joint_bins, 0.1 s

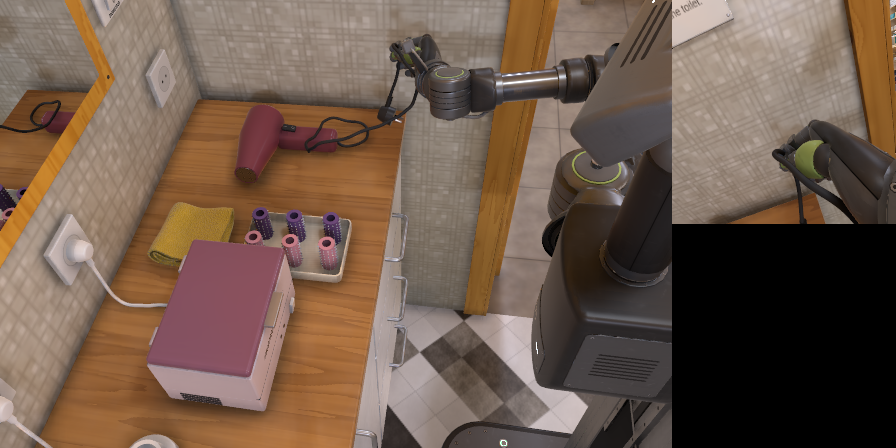R joints 88 123 89 133 18 75 -18, 372 -527 1080, 82 -39 -42, -43 -90 1, 0, tips 14 55 109, 24 62 112, 7 58 117, -11 58 111, -28 60 99. Torso joints 784. Camera 248 425 1794, 17 -60 -78, -98 -18 -8

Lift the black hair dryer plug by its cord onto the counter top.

129 110 132 117 138 137 117 0 128 128 128 128 128 128 128 128 128 128 128 128 128 128 128 128
